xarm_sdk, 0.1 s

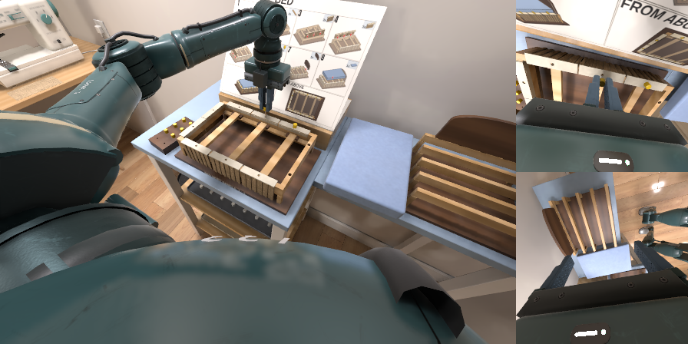R 548 -258 350, 0 0 -100, -100 0 0, 110. L 553 292 119, -1 0 -100, 1 -100 0, 10. Base. Head 31 52. Camera 94 39 466, 53 32 -78, 52 -85 0
right.set_servo_cartesian([548.3, -257.7, 349.8, -179.9, -0.3, -89.8])
right.set_gripper_position(850)
left.set_servo_cartesian([552.8, 292.3, 119.2, 179.9, 0.5, 0.3])
left.set_gripper_position(79)
base.move(0.0, 0.0, 0.0)
head.move(31.4, 51.6)

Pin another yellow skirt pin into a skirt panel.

right.set_servo_cartesian([548.2, -257.8, 350.1, -179.9, -0.3, -89.8])
left.set_servo_cartesian([552.6, 292.6, 114.1, 179.9, 0.4, 0.3])
left.set_gripper_position(3)
base.move(0.1, -0.1, 0.0)
